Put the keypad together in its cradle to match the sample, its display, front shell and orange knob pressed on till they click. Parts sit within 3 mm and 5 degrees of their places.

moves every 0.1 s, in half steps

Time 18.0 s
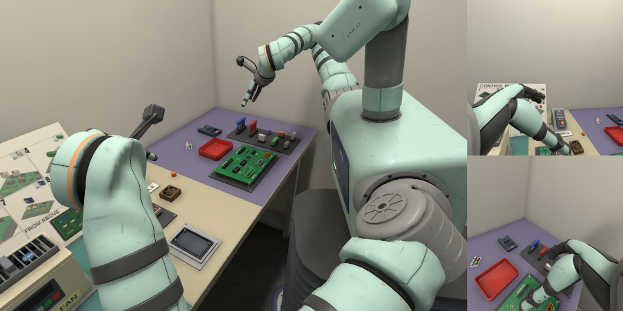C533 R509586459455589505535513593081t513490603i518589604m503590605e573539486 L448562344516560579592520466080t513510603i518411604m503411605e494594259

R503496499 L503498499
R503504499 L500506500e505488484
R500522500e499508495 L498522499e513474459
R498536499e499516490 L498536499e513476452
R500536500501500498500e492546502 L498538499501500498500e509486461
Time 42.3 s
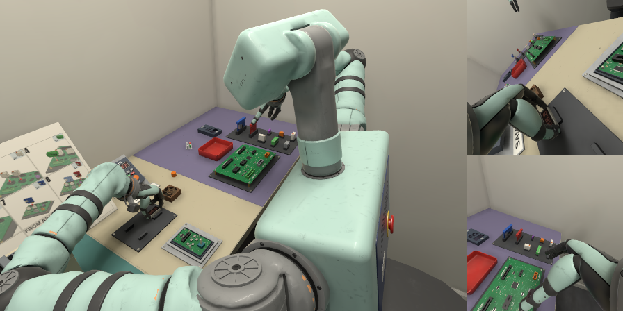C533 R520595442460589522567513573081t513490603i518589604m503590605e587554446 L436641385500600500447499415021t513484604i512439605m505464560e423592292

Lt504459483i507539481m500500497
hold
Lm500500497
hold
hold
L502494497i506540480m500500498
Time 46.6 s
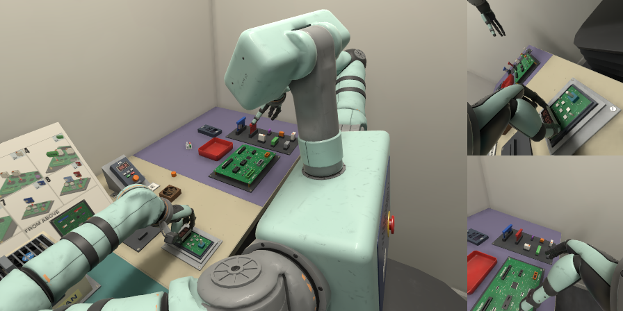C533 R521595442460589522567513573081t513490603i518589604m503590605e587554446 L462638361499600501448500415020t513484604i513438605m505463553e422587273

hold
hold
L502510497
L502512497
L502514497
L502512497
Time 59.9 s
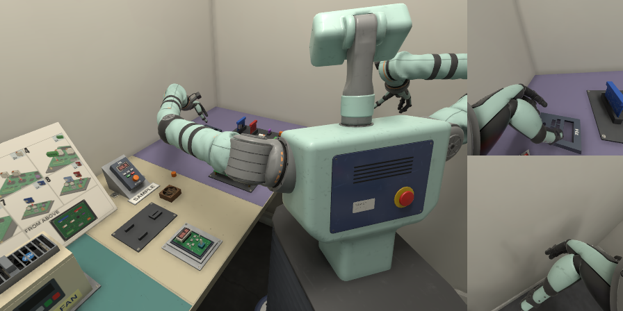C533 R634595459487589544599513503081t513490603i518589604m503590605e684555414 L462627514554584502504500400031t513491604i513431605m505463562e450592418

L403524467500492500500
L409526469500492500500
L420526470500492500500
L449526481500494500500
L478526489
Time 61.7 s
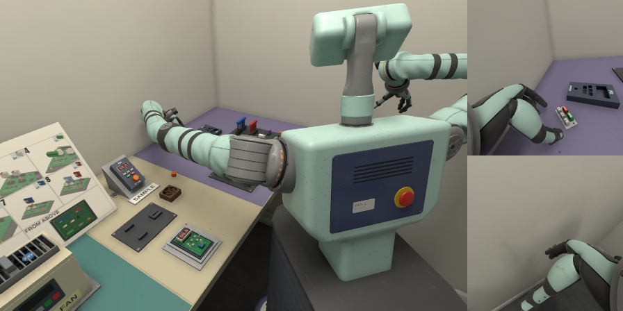C533 R634595459487589544599513503081t513490603i518589604m503590605e684555414 L439638508554584507512500401031t513491604i513431605m505463562e450597416

hold
L507500497
L513502498
L521506501e500500504
L525510501
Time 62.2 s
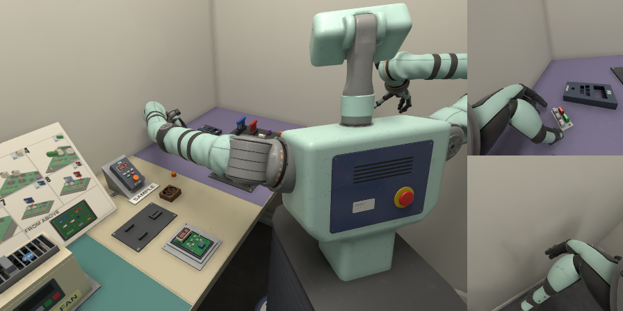C533 R633595459487589544599513503081t513490603i518589604m503590605e684555414 L442640508554584507512500401031t513491604i513431605m505463562e449597415

L522510502500500500500
L516512500
L510508499
L508504498
hold
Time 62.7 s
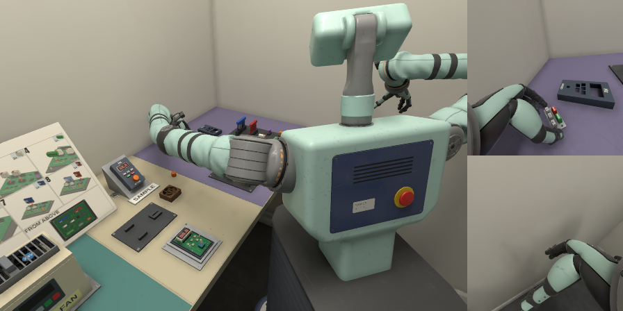C533 R634595459487589544599513503081t513490603i518589604m503590605e684555414 L446643509554584507512500401031t513491604i513431605m505463562e449599415

hold
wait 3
L499496497t500494500i500505500
hold
Li500505500
Lt500496500i500505500
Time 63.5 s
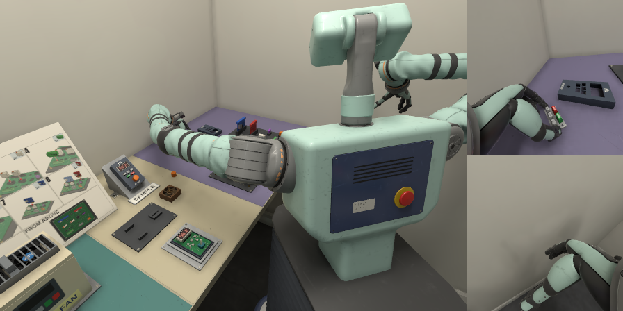C533 R634595459487589544599513503081t513490603i518589604m503590605e684555414 L445643509554584507512500401023t513486604i513436605m505463562e450599415

Lt500496500i500505500
L500496496t500501500i500501500
Lt500494499i500506499m500500499
Lt500488498i501512497m500500497
L502496497t501483497i502515496
Lm500500497
Lt501483497i501515497m500500497
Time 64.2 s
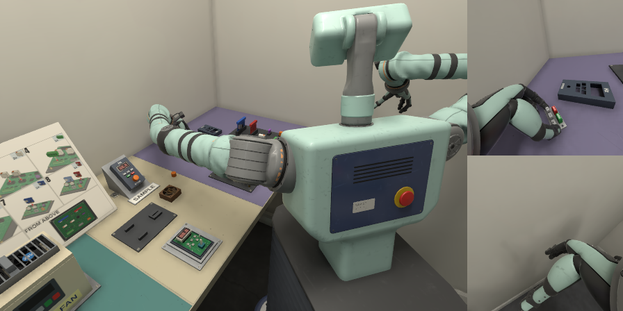C533 R634595459487589544599513503081t513490603i518589604m503590605e684555414 L445643509554584507512500401020t513484604i514439605m505463559e450599415

hold
Li501516496m500500497
hold
hold
L502492497m500500498
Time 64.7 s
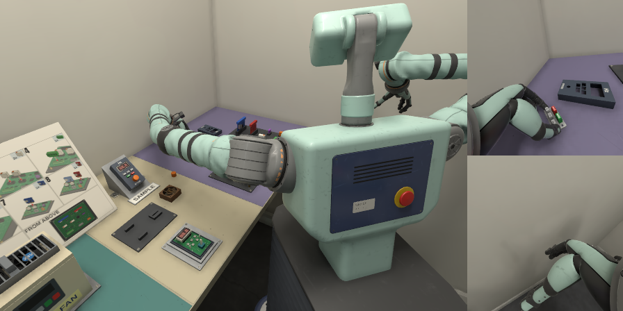C533 R634595459487589544599513503081t513490603i518589604m503590605e684555414 L445643509554584507512500401020t513484604i512439605m505463556e450599415

L502488497
L502478497
L503466495m500499498
L507452488
L515440479
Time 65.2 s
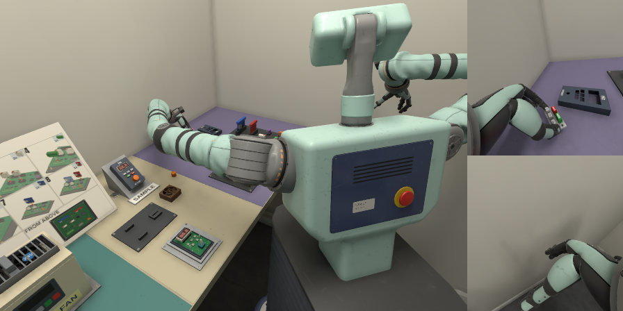C533 R634595459487589544599513503081t513490603i518589604m503590605e684555414 L446636508554584507512500401020t513484604i512439605m505462553e447596412

L524428463
L534418451
L540414445499500497500
L543412444e472444446
L543412444
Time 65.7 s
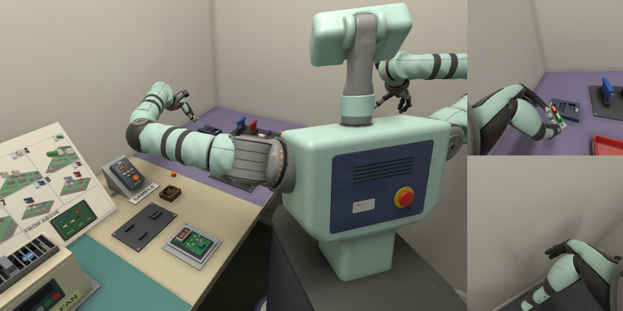C533 R633595459487589544599513503081t513490603i518589604m503590605e684555414 L455615496554584507513500401020t513484604i512439605m505462552e435583396

L543414444
L542416446
L538418448
L529436459
L520458475
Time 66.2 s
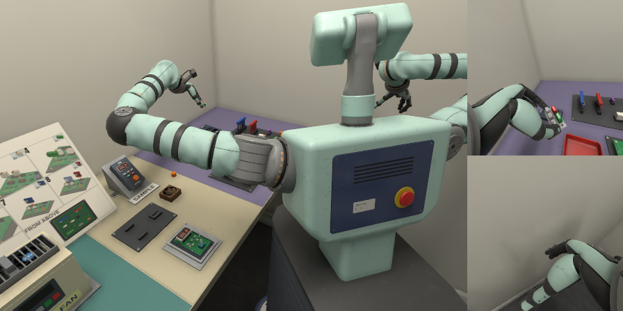C533 R634595459487589544599513503081t513490603i518589604m503590605e684555414 L465594482554584507513500401020t513484604i512439605m505462552e432571384

L512478488
L503492495
hold
Lt500484496
hold
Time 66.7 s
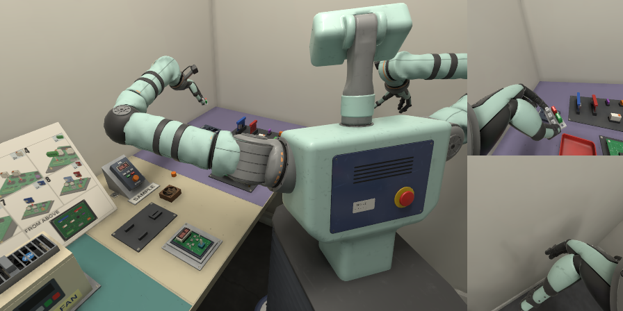C533 R634595459487589544599513503081t513490603i518589604m503590605e684555414 L467592481555584507512500401020t513484604i512439605m505462552e432570383

hold
L500498500
L499498502
hold
hold
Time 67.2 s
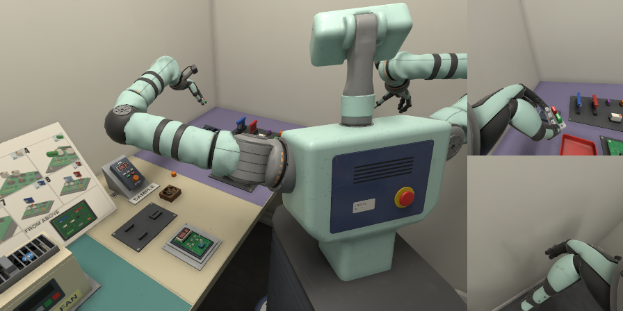C533 R634595459487589544599513503081t513490603i518589604m503590605e684555414 L466592482555584506512500401020t512484604i512439605m505462552e432570384

hold
B499500503
B498501510
B495503521
B492504533
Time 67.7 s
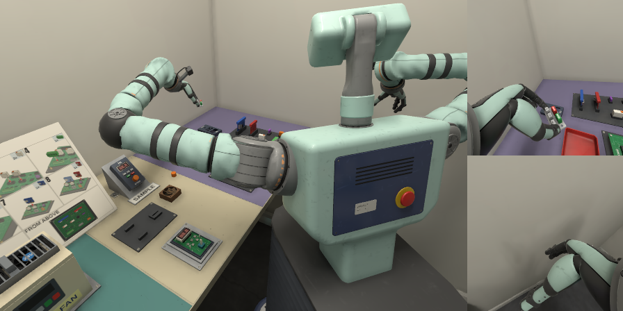C533 R628595461485589543599513507081t513490603i518589604m503590605e682555417 L460592475554584509517500401020t512484604i512439605m505462552e431570378

B490505544
B487506553
B485507561
B484508567
B483509572
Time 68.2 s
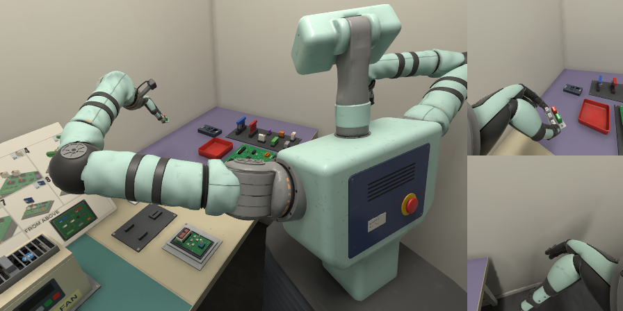C533 R600595462476589539595513529081t513490603i518589604m503590605e664555432 L433592439551584521539500408020t512484604i512439605m505462552e427570340

B482509575
B482508576
B482508576
B482508573
B483508568
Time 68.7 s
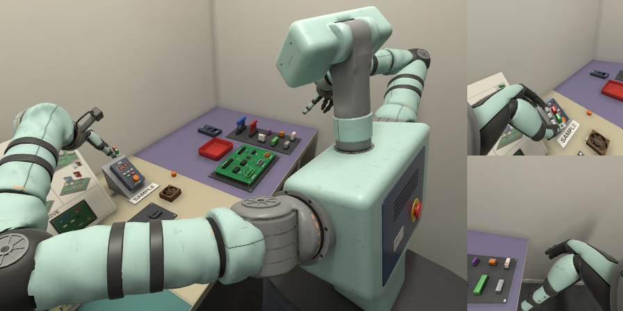C533 R565595456466589530582513555081t513490603i518589604m503590605e634554445 L412592386542584535563500423020t512484604i512439605m505462552e435570288

B484507563
B487507556
B490506547
B492504537
B494503526
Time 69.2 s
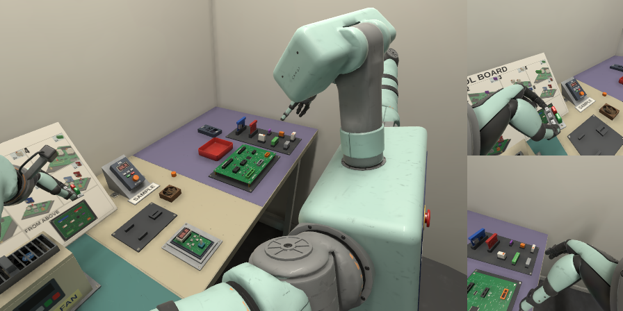C533 R544595447461589524571513570081t513490603i518589604m503590605e613554448 L407592349535584542577500436020t512484604i512439605m505462552e449570255

R507496497 B496502515
hold
hold
hold
hold
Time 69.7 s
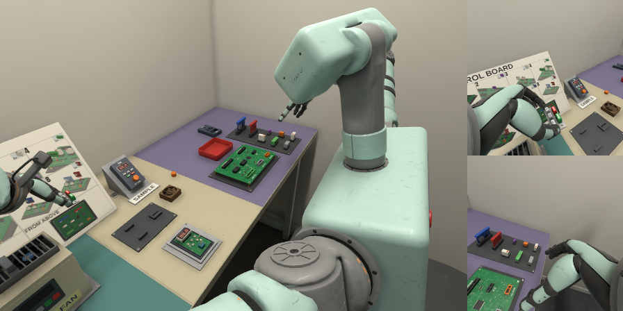C533 R543595446460589523570513571081t513490603i518589604m503590605e610554448 L407592346535584542578500437020t512484604i512439605m505462552e451570251

hold
hold
hold
hold
L512506500500508500500
L525514501500518500500
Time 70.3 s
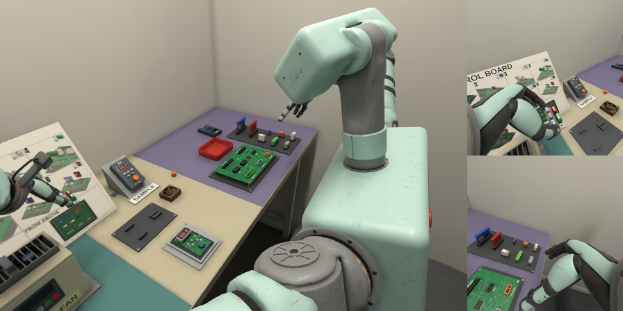C533 R543595446460589523570513571081t513490603i518589604m503590605e610554448 L408592347536584541576500435020t512484604i512439605m505462552e451570251

L543524507500530500500
L561536511500544500500
L571544514500552500500
L577546516501556498500
L579546517501558498500
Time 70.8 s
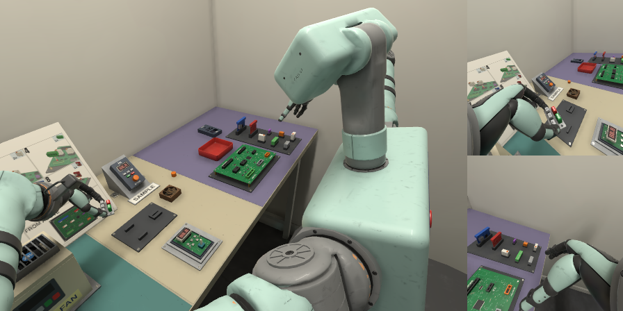C533 R543595446460589523570513571081t513490603i518589604m503590605e610554448 L425603350549584523543500410020t512484604i512439605m505462552e449577253

L579546517500558500500
L579546517500556500500
L579546517500556500500
L580546515498556499500
L580546515498556499500
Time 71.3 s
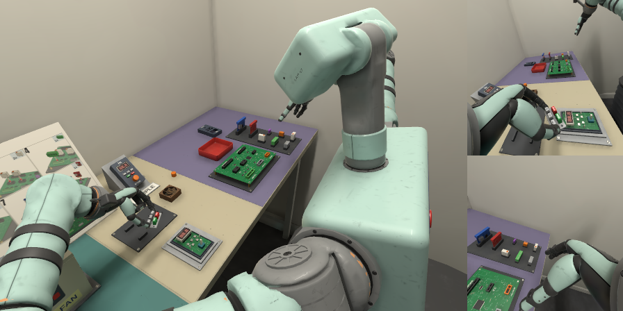C533 R543595446460589523570513571081t513490603i518589604m503590605e610554448 L447616354554584494490499401020t512484604i512439605m505462552e444587264

L579546517500556500500e482534573
L574544516500552500500
L560542513500542500500
L544538508500528500500
L525532501500514500500
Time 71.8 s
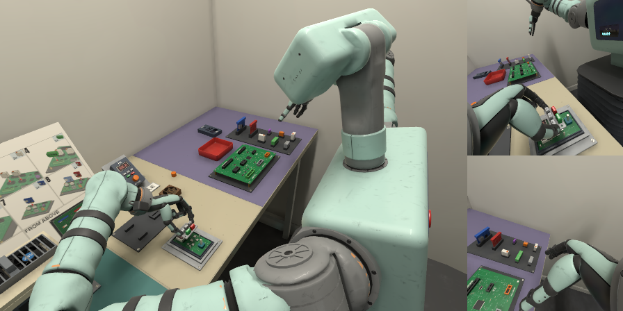C533 R543595446460589523570513571081t513490603i518589604m503590605e610554448 L465629358546584471449499414020t512484604i512439605m505462552e441596278

L508528498500506500500
L500520496
L499510497
L501506498
hold
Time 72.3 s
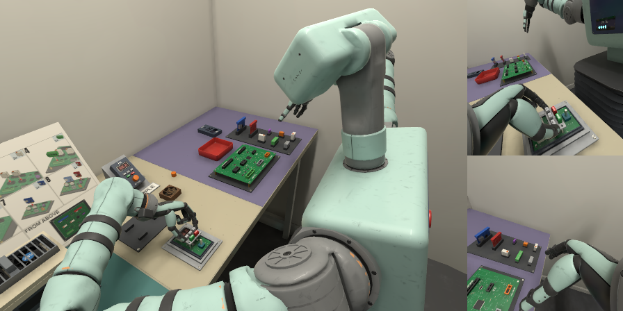C533 R543595446460589523570513571081t513490603i518589604m503590605e610554448 L466634358546584469446498416020t512484604i512439605m505462552e442599280

L502500497
L500500496
hold
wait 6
L500500496
hold
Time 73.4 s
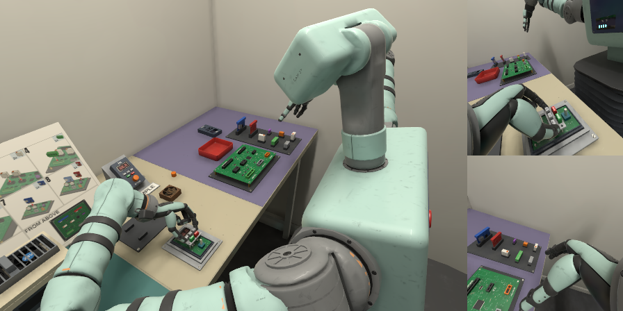C533 R543595446460589523570513571081t513490603i518589604m503590605e610554448 L466635358546584470447498416020t512484604i512439605m505462552e442599279

Lt499484496i503516496
hold
hold
hold
Lt503484496
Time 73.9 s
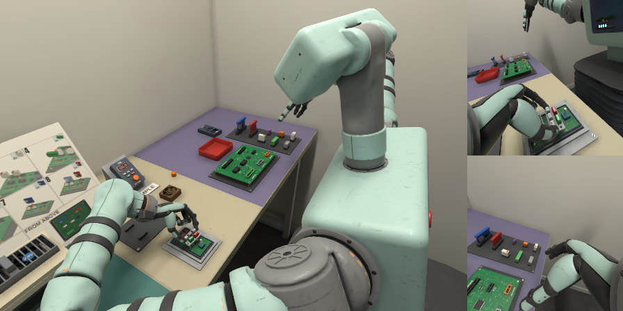C533 R543595446460589523570513571081t513490603i518589604m503590605e610554448 L466635358546584470447498416020t510483604i514438605m505462552e442599279

hold
hold
L501500498500496500500
L501500498500488500500
L501500498500486500500
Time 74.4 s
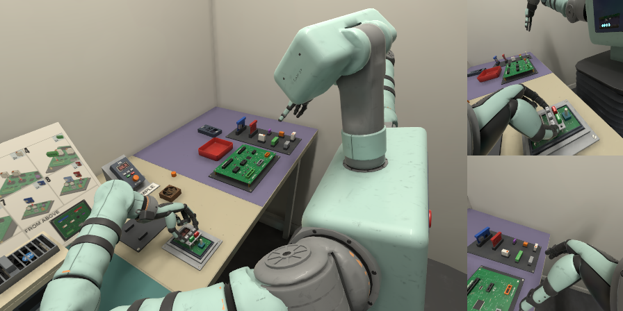C533 R543595446460589523570513571081t513490603i518589604m503590605e610554448 L466635358547584471450498413020t511483604i514438605m505462552e442599278

L502500497500490500500
L500502496t503484497
L499506497
L501508498
L502506497
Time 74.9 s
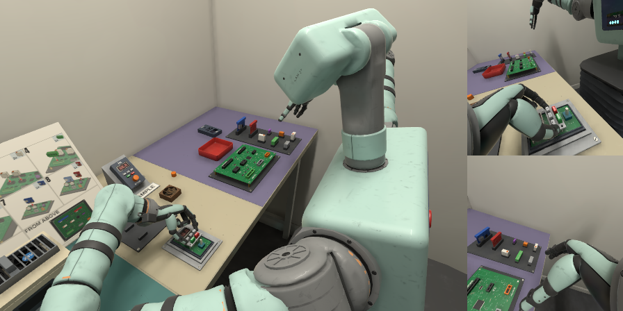C533 R543595446460589523570513571081t513490603i518589604m503590605e610554448 L466637358548583473454498411020t512484604i514439605m505462552e442600277

L502506497
L502508497
L502508497
hold
L503502495
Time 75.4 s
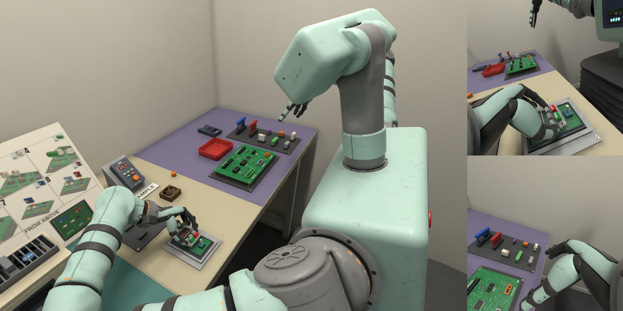C533 R543595446460589523570513571081t513490603i518589604m503590605e610554448 L466638359548583473454498411020t512484604i514439605m505462552e442601277

hold
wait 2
L503500495t501492499i500508499
Lt499500500i500501500
L503498495t500501500i500499500
Lt500502500i500499500
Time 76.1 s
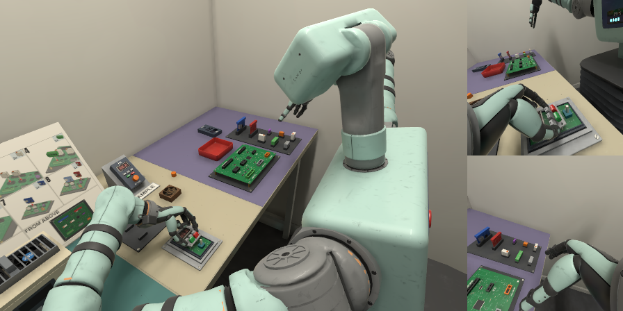C533 R543595446460589523570513571081t513490603i518589604m503590605e610554448 L466638358548583473454498411023t512485604i513437605m505462552e442601277

L502496497t500502500i500498500
Lt501503500i501498500
Lt501506500i500495500m500501504
Lt501505500m500500505
Lt500503500m500500505
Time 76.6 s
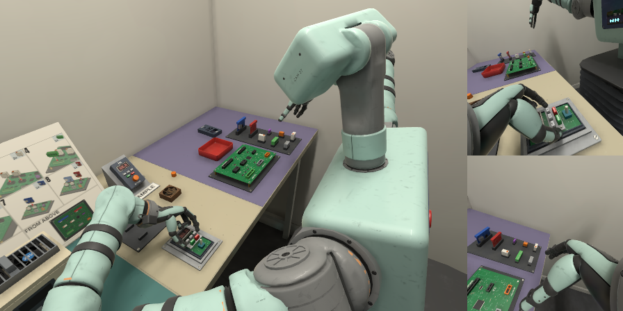C533 R543595446460589523570513571081t513490603i518589604m503590605e610554448 L466638358548584473454498411030t513490604i513432605m505463556e442600277

Lm500500505
L502496497t500495500i500503500m500501505
L505486496t500490500i500509500
L506478494t500487500i500512500m500500502
L507482492t500489500i500512500
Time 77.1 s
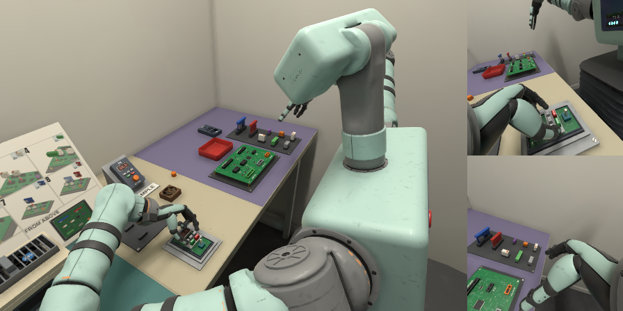C533 R543595446460589523570513571081t513490603i518589604m503590605e610554448 L466635358548584473454498411019t513483604i513439606m505464562e442599276

L509488493t500490500i500511500
L507492492t500492500i500506500
L506496494t500497500i500504500
Lt500497500
L502500497t501492497i502511496m500500499
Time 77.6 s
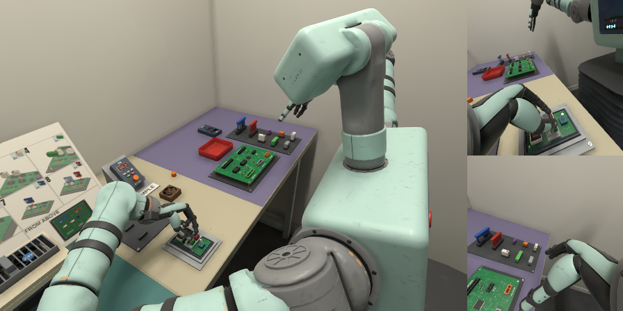C533 R543595446460589523570513571081t513490603i518589604m503590605e610554448 L468634357548584473454498411004t513473604i513449606m505463562e442598275

Lt500499500i500501500m500500501
Lt499500501m500500501
L500500496t499502501
L500502496
L501502498
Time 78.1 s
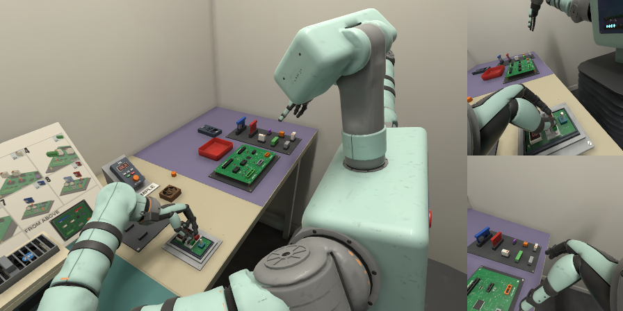C533 R543595446460589523570513571081t513490603i518589604m503590605e610554448 L468634357548584473454498411001t513471604i513451606m505463563e442599275

L501502498
L502502497
L502502497
L502502497
hold
L499502497
